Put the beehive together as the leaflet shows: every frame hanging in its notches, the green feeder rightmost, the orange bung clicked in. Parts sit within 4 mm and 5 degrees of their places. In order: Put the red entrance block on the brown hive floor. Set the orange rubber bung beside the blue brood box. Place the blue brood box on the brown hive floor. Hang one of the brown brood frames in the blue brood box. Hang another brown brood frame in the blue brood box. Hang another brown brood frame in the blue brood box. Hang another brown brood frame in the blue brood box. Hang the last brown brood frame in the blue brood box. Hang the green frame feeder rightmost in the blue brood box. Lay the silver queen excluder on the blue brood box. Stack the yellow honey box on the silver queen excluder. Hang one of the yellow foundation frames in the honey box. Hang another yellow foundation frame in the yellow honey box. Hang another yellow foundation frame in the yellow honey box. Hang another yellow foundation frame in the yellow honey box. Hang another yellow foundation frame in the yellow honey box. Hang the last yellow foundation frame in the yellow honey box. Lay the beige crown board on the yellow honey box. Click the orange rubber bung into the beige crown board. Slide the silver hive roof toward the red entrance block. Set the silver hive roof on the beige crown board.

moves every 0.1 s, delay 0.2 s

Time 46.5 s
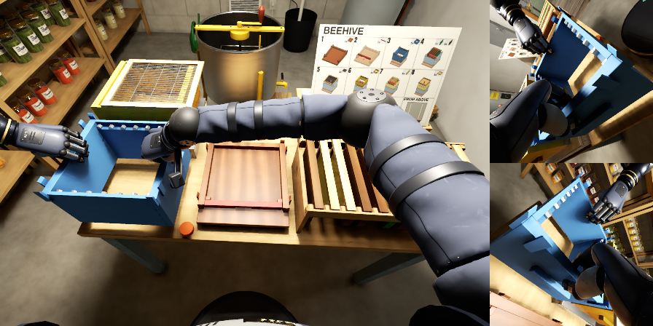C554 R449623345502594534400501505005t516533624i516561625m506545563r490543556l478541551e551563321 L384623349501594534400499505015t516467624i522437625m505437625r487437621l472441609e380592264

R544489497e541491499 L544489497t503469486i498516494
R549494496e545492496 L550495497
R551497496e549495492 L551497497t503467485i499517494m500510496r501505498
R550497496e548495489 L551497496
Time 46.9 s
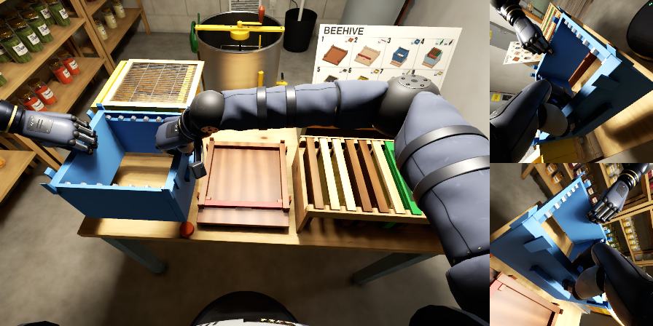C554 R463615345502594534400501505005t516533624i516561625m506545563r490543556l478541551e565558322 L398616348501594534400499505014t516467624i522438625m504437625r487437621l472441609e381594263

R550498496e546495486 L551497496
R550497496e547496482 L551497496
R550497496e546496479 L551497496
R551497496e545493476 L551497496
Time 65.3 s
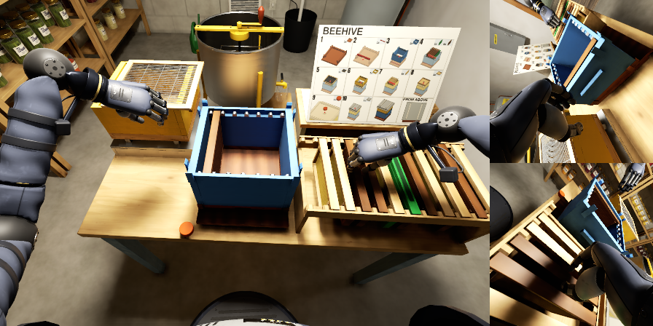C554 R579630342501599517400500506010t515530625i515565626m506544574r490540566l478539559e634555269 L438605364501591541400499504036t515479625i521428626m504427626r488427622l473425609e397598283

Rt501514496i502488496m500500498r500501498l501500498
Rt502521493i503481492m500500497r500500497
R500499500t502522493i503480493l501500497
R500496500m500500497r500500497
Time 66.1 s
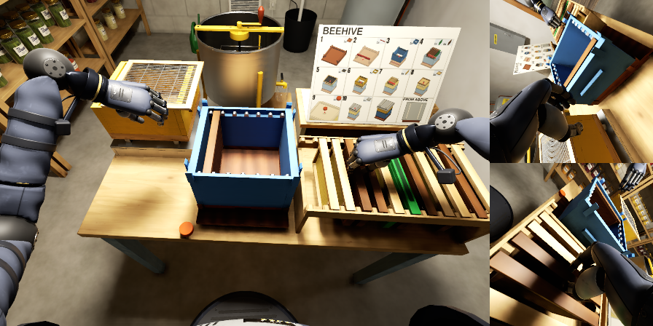C554 R579630342501599517400500506007t515531624i515562626m506544570r490540562l479540556e634555269 L438605364501591541400499504036t515479625i521428626m504427626r488427622l473425609e397598283

R500452500m500500497r500501497l500501498
R500448500
R499446500t502521493m500500497r500501498l500501498
R498446501
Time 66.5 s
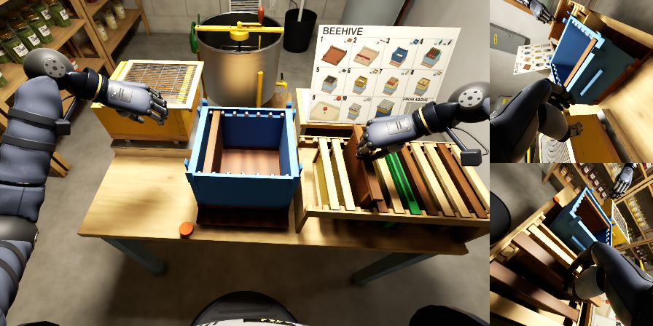C554 R579613342501598517400500506008t515531625i515562625m506544567r490540559l479540554e636552265 L438605364501591541400499504036t515479625i521428626m504427626r488427622l473425609e397598283

R492449503m500500497r500501498l500501498e497488506
R485453505e495487513 L500500500
R475459509e492488521
R467466512m500501500r499502499e488488528
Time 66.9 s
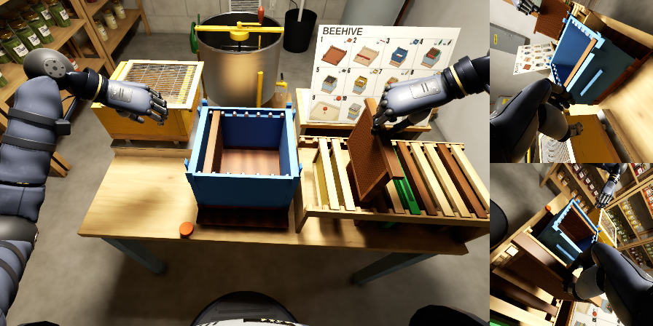C554 R577590343501598518400500506008t515531625i515562625m506544564r490541557l478541552e635548266 L438605364501591541400499504036t515479625i521428626m504427626r488427622l473425609e397598283

R459474514
R454483514
R450491514
R448496514e477489533
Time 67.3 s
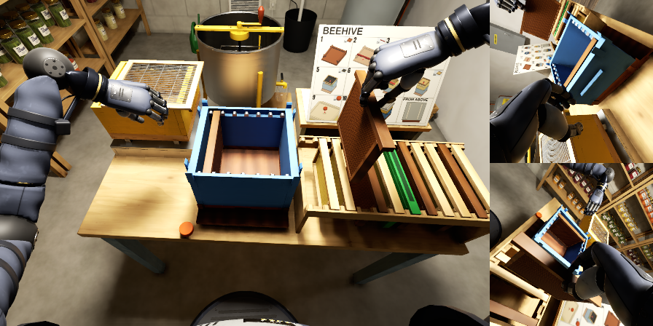C554 R564575347502599517400501506008t515531625i515562625m506545563r490543556l478542551e630542277 L438605364501591541400499504036t515479625i521428626m504427626r488427622l473425609e397598283

R448499513501499501500
R447499513
R447501512
R447503510e466492530
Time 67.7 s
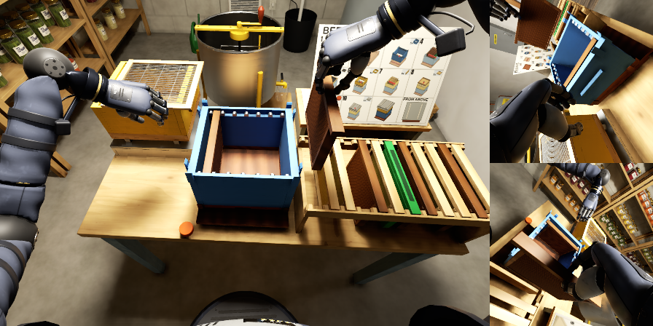C554 R542572353501599517400500505008t515531625i515562625m506545563r490543555l478542551e620538292 L439605364501591541400499504036t515479625i521428626m504427626r488427622l473425609e397598283

R447504508e465491527
R446505507e463494526
R446506506e462498524
R448507505e460499522
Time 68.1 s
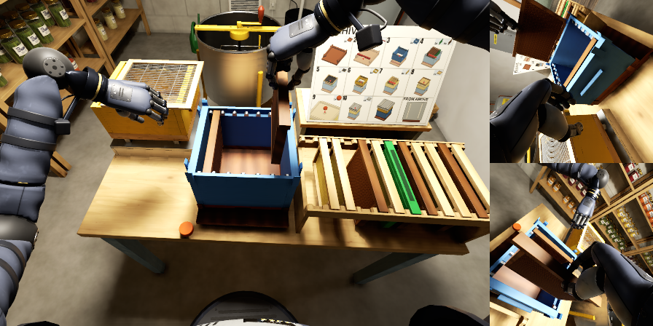C554 R518573358501599517400500505008t515531625i515562625m506545563r490543555l478542551e605534306 L439605364501591541400499504036t515479625i521428626m504427626r488427622l473425609e397598283

R454507504e463497517
R460505504e467497513
R472503503
R483501501
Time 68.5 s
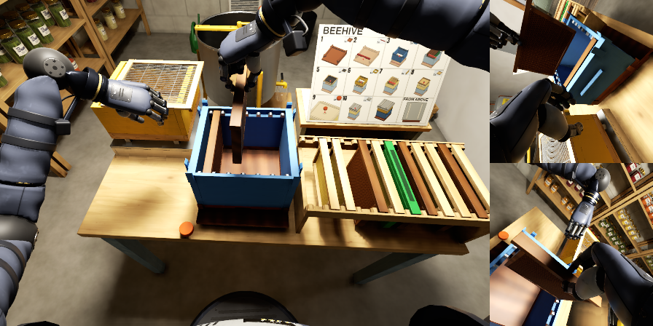C554 R496577360501599517400500505008t515531625i515562625m506545563r490543555l478542551e588533315 L439605364501591541400499504036t515479625i521428626m504427626r488427622l473425609e397598283

R492500500500499500500
hold
hold
hold
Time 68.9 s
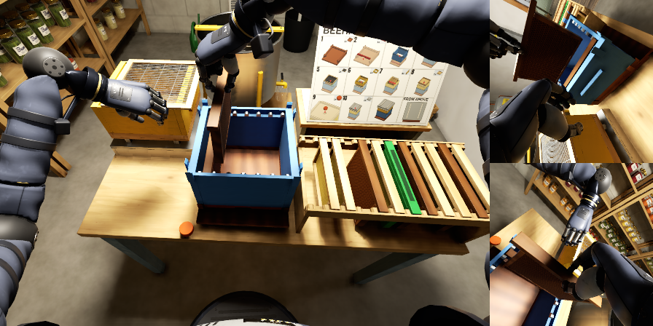C554 R487578362501599517400500504008t515531625i515562625m506545563r490543555l478542551e580533318 L439605364501591541400499504036t515479625i521428626m504427626r488427622l473425609e397598283

R501504500
R501510500
R501519500500499500500
R501528500
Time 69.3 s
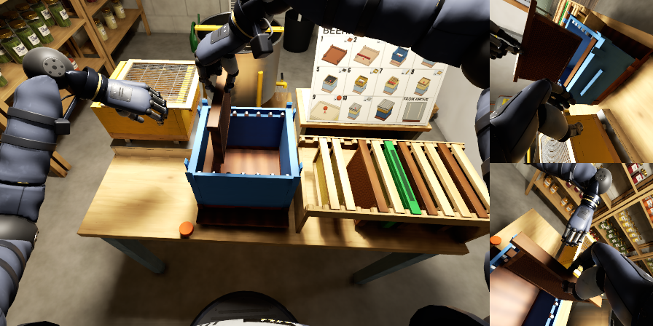C554 R487578362501599517400500504008t515531625i515562625m506545563r490543555l478542551e580534318 L439605364501591541400499504036t515479625i521428626m504427626r488427622l473425609e397598283

R501537500501499500500e501515502
R500542500e500517502
R500544500500500500500e500522502
R500543500e498522502
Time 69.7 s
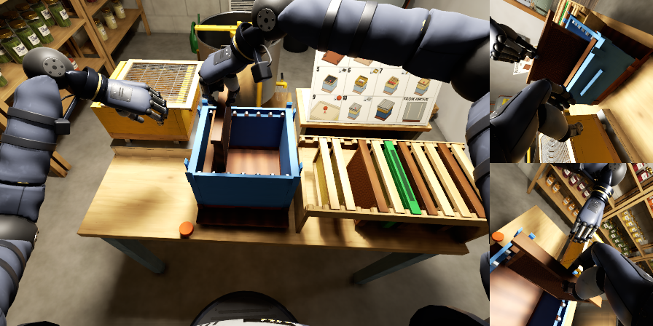C554 R487590362501598518400501502008t515531625i515562625m506545563r490543555l478542551e581539319 L439605364501591541400499504036t515479625i521428626m504427626r488427622l473425609e397598283

R500539500e499518501
R500533500e497515501
R500523500e499512500
R500517499e499510500
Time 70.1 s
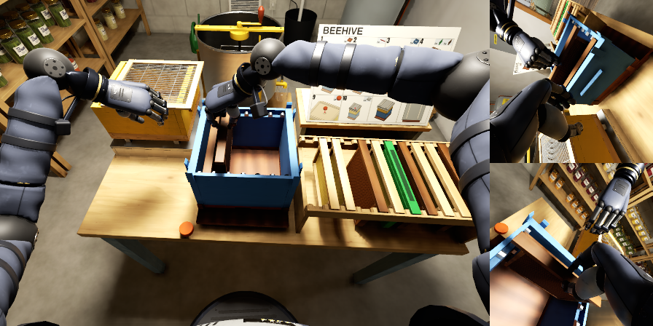C554 R487609362501598517400501502008t515531625i515562625m506545563r490543555l478542551e580549320 L439605364501591541400499504036t515479625i521428626m504427626r488427622l473425609e397598283

R500512499
R500509499
R500507500
R500503501
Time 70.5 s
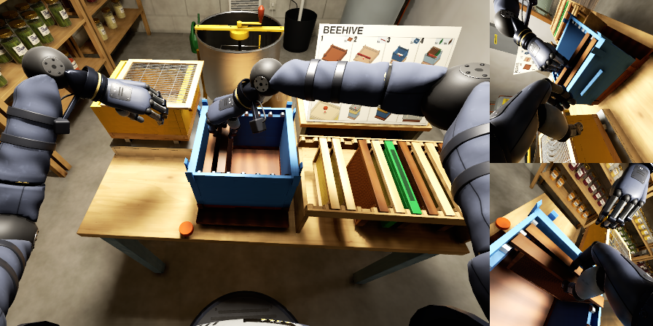C554 R487617362501598518400501502008t515531625i515562625m506545563r490543555l478542551e579553320 L439604364501591541400499504036t515479625i521428626m504427626r488427622l473425609e397598284

R500501500
hold
hold
hold
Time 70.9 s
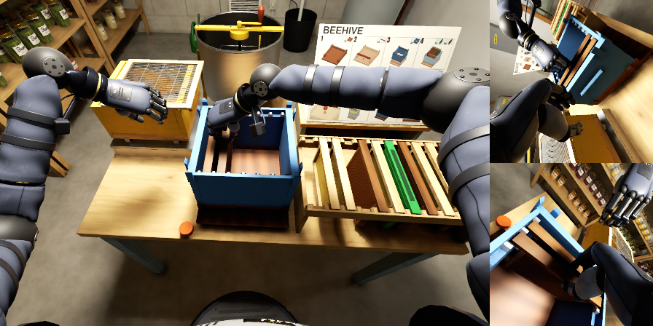C554 R487620362501598518400501503008t515531625i515562625m506545563r490543555l478542551e579554320 L439604364501591541400499504036t515479625i521428626m504427626r488427622l473425609e397598283

R501500500t501516495i503485495
Rt500506499i501495499
R501499500499500500500t500499500i500501500
R501497500t500498500i499502500
R501494499501500500500t500497500i499503500
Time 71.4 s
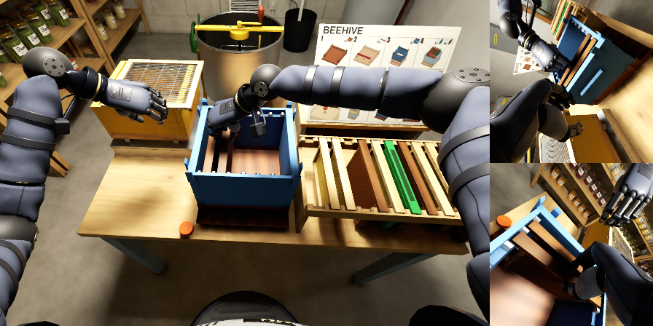C554 R487620362501598518400501503008t515530625i516562626m506545563r490543555l478542551e579554320 L439604364501591541400499504036t515479625i521428626m504427626r488427622l473425609e397598283

R504488499t500496500i500503500
R510485498
R519482496t500498500m500499505r500498504l500499504
R530482495m500500505l500499503e528490490
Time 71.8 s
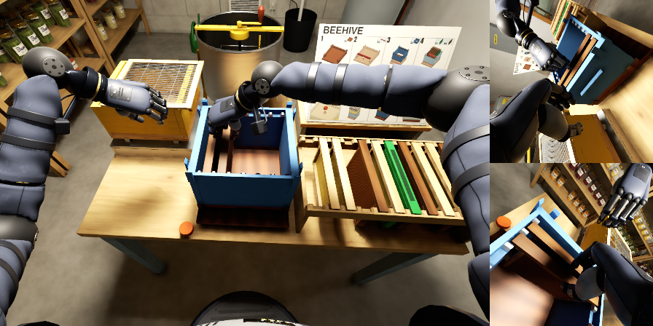C554 R488617362501598518400501503013t515527625i515566626m506545563r490543555l478542551e581553320 L439605364501591541400499504036t515479625i521428626m504427626r488427622l473425609e397598283

R541486493t500501500m500499504r500498507l501498506e537491485
R549491490499501500500m500498505r500500504l500500503e542495480
R553495487m500498505r500500503l500501503e546498474
R554497485r500500502l500500502e545499471
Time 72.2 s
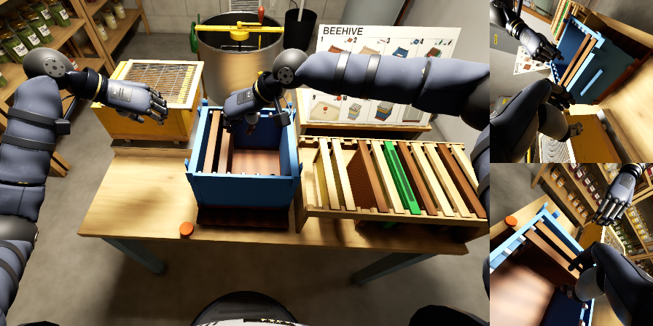C554 R500610360501598518400500503016t515525625i515567626m506545567r490541560l478540554e592549315 L439605364501591541400499504036t515479625i521428626m504427626r488427622l473425609e397598283

R553500484m500500502r500500502e542502468
R553503485m500501502r500500502e538502467
R553506487500501500500r500500502l501500501
R553509488l501500501
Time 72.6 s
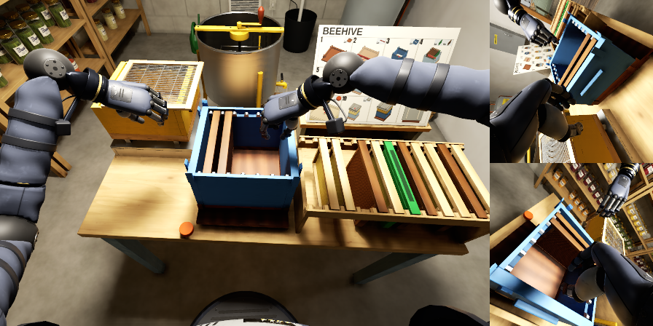C554 R523609354501598518400500504014t515526625i515567626m506543572r490541564l478540558e611549303 L438605364501591541400499504036t515479625i521428626m504427626r488427622l473425609e397598283

R553512489r500499501
R553514491m500500501l500499501
R553516492499501499500e518503469
R553515492e516501469
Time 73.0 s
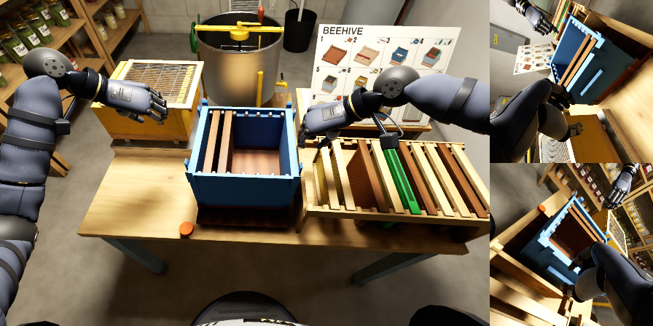C554 R547612348501598518400500504014t515526625i515567626m506543574r490541566l479540559e626552286 L438605364501591541400499504036t515479625i521428626m504427626r488427622l473425609e397598283

R552515492e513501472
R552516492
R547514493
R539511494500501500500
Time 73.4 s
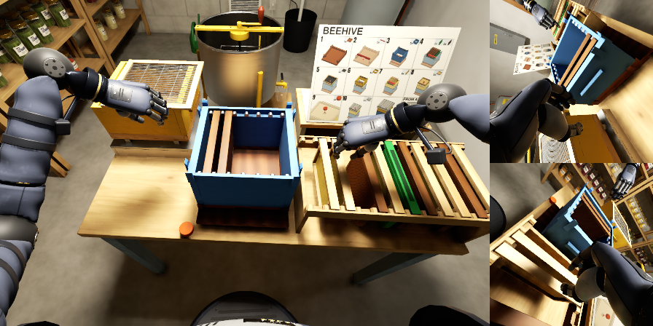C554 R570619344501598518400500505014t515526625i515567626m506543574r490540566l478539560e633553272 L438605364501591541400499504036t515479625i521428626m504427626r488427622l473425609e397598283

R528508496
R517505497
R508502498
hold
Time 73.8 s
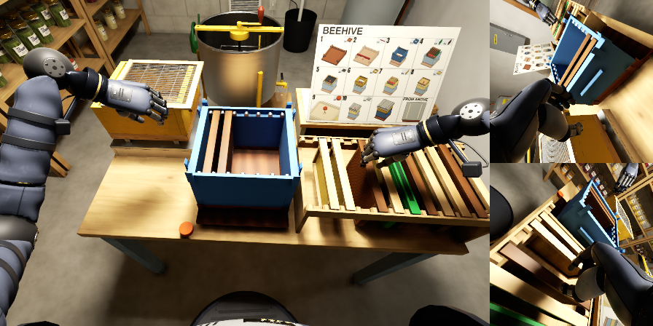C554 R587624342501598518400500506014t515526625i515567626m506543574r490540566l478539560e636553264 L438605364501591541400499504036t515479625i521428626m504427626r488427622l473425609e397598283

hold
hold
R500502501
R500506500499500500500
R499509500
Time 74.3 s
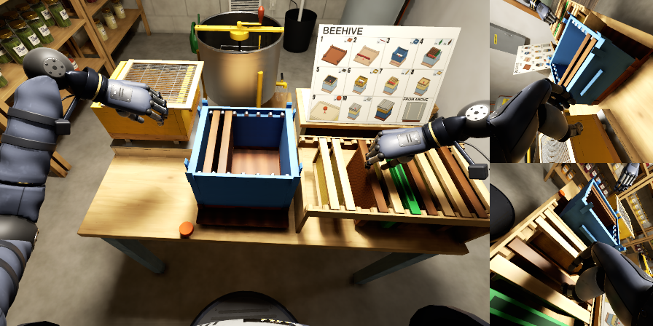C554 R589625341501598518400500506014t515526625i515567626m506543574r490540566l478539560e636553263 L438605364501591541400499504036t515479625i521428626m504427626r488427622l473425609e397598283

R499511500t500506500i500494500
R499511500i500493500
R500510499t500506500i500493500
R500506500t500502499i500496499
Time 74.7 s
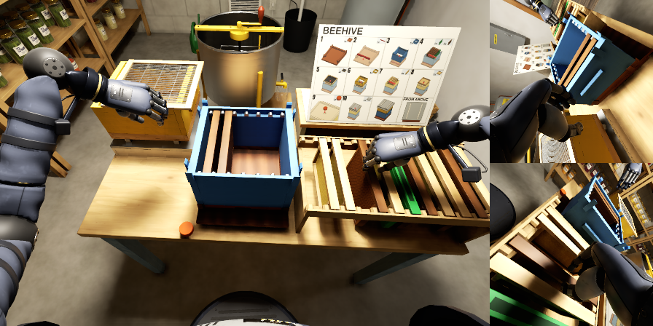C554 R589629341501599517400500506010t515529625i515565626m506543574r490540566l478539560e636554265 L438605364501591541400499504036t515479625i521428626m504427626r488427622l473425609e397598283

R500505500t501510497i502490497m500500499r500500499l501500499
Rt501512496i502488496m500500497r500500497l501500497
Rt501514496i502488496
R500500500t501514496i502487496m500500497r500500497l501500497
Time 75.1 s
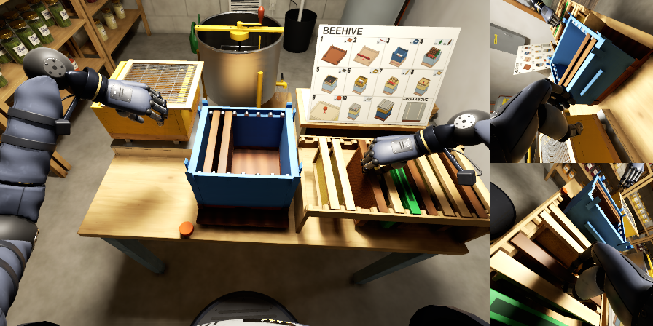C554 R589631342501599517400500506008t515530625i516562626m506543574r490540565l479539559e635555266 L439605364501591541400499504036t515479625i521428626m504427626r488427622l473425609e397598283

R500496500t501515496i502486496m500500497r500500497
R500488500t501516495i502485495m500500497l500501498
R500478500t502517495i503483495m500500497r500501497l500501498
R500466500t502518495i503482494m500500497l500501498
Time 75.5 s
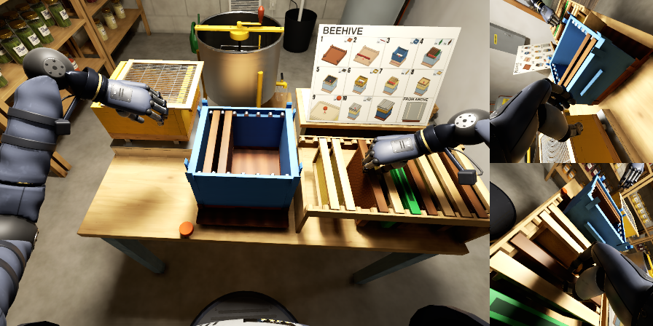C554 R589630341501599517400500506008t515530625i515562626m506544570r490540562l479539556e635555265 L438605364501591541400499504036t515479625i521428626m504427626r488427622l473425609e397598283

R500457499500500501500t502519494i503481493m500500497r500501498l500501498
R500451500t502521493i502480492m500500497r500501498l500501498
R499448500
R499446500t503522492i504479492m500501498r500501498l500501498
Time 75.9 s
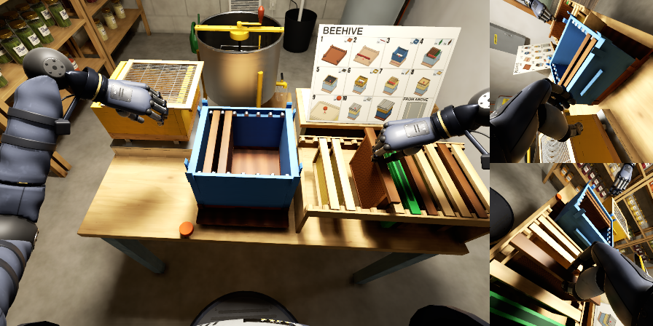C554 R589615341500599517400499506007t515530625i515562626m507544566r490541559l478541553e636552262 L438605364501591541400499504036t515479625i521428626m504427626r488427622l473425609e397598283

R497446501e500489501 Le500500500
R492449503
R485453506t502522493m500500498r500501499
R475460509
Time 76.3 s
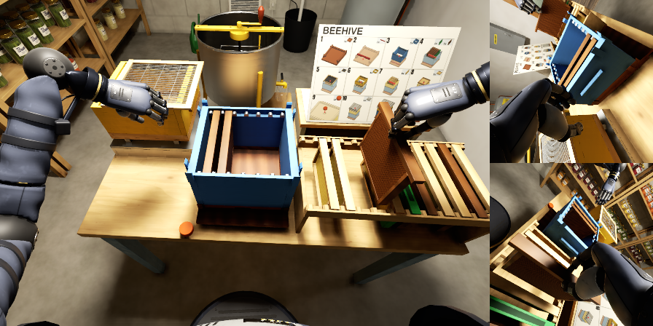C554 R588592342500598517400499506007t516531624i517562626m507545564r490542557l478542551e637549261 L438605364501591541400499504036t515479625i521428626m504427626r488427622l473425609e397598283

R466466512
R458475513
R453484513e486490531
R450491513e484489531
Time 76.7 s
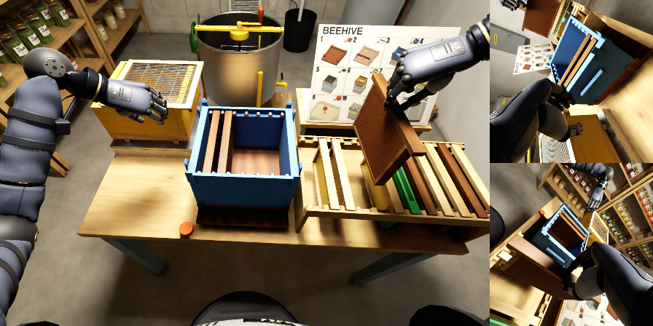C554 R576575346500599517400499506007t515531625i517562626m507545562r490543556l478542551e634545269 L438605364501591541400499504036t515479625i521428626m504427626r488427622l473425609e397598283

R448496512500499500500e481489532
R447499511
R447499512
R447499511
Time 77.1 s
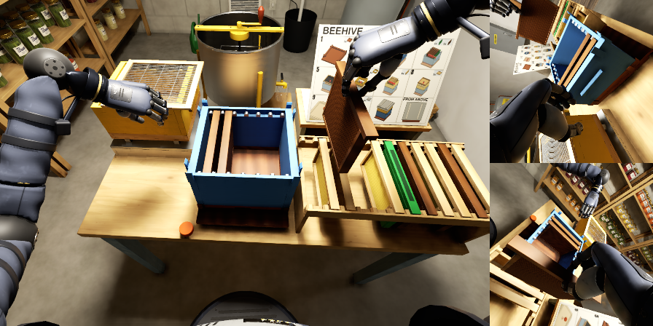C554 R554572352501599516400500505007t515531625i517562626m507545562r490543556l478542551e627540284 L438605364501591541400499504036t515479625i521428626m504427626r488427622l473425609e397598283

R447500511501499501500
R447502510e470494529
R447504509e467493528
R447506508e465493526
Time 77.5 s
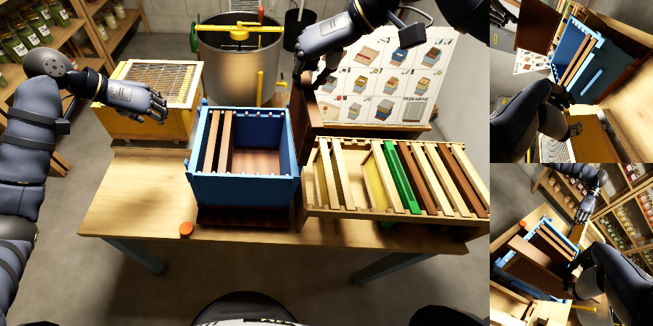C554 R531572357500599517400500504007t515531625i517562626m507545562r490543556l478542551e615538298 L438605364501591541400499504036t515479625i521428626m504427626r488427622l473425609e397598283

R447508506t504522493e464496524
R453508505e465497521
R460507504
R472505503
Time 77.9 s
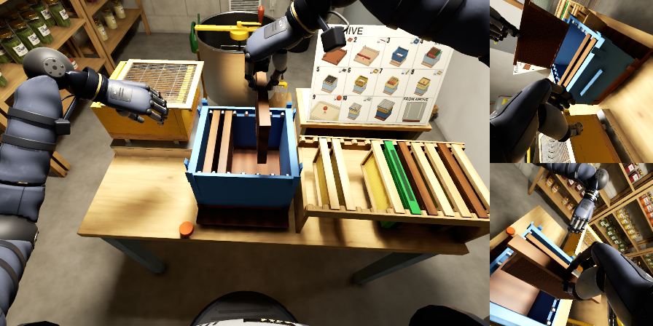C554 R507575360500599516400500504007t516531625i517562626m507545562r490543556l478542551e600535310 L439605364501591541400499504036t515479625i521428626m504427626r488427622l473425609e397598283

R482503502
R492501501
hold
hold
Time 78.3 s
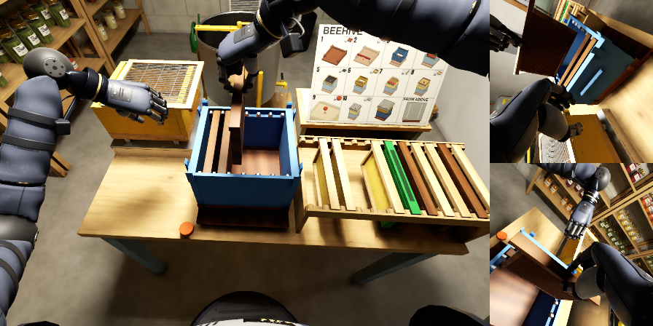C554 R496578361500599517400500504008t517531625i517562626m507545562r490543556l478542551e589535315 L439605364501591541400499504036t515479625i521428626m504427626r488427622l473425609e397598283

hold
hold
R500503500
R501509500
